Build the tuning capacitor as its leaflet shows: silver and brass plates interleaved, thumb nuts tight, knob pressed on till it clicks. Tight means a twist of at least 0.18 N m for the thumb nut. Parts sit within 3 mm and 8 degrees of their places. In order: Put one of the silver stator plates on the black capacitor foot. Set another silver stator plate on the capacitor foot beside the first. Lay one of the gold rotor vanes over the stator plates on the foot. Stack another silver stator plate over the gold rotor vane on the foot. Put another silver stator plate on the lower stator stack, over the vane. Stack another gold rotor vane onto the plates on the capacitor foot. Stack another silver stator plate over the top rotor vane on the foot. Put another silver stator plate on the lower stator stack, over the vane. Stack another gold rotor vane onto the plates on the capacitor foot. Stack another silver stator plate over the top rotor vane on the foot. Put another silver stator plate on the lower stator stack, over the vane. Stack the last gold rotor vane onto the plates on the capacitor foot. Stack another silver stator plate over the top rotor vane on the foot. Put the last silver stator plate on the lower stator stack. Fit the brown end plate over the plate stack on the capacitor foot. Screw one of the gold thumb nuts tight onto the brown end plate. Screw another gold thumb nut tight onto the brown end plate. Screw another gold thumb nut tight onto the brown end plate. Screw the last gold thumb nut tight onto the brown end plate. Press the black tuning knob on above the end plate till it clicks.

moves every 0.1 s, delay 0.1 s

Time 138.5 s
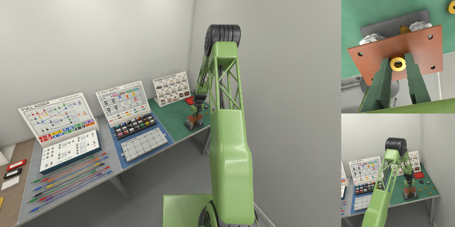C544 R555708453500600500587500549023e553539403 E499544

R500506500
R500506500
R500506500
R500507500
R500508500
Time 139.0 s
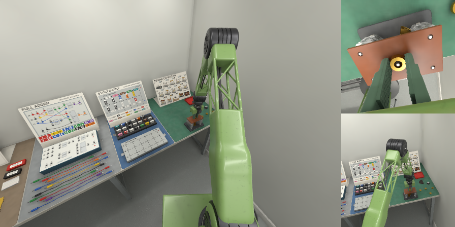C544 R555712453500600500587500549023e553542405 E499544

R500507500
R500504500
hold
hold
R500501500500500500510
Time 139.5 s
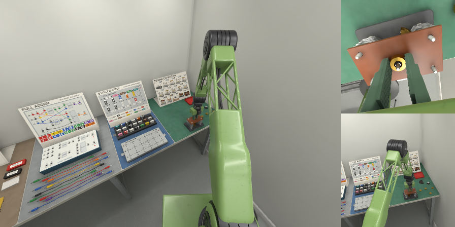C544 R555714453500600500587500549023e553545406 E499544

R500500500500500500509
hold
R500500500
hold
hold
R500493500
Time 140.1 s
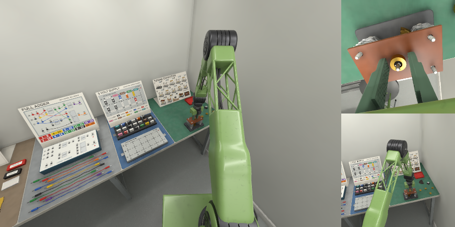C544 R555714453500600500587500549032e553545406 E499544

R500484500500500500503
R502474502500500500503
R506470507500498500500
R515475516500493500500
R523486524500488500500
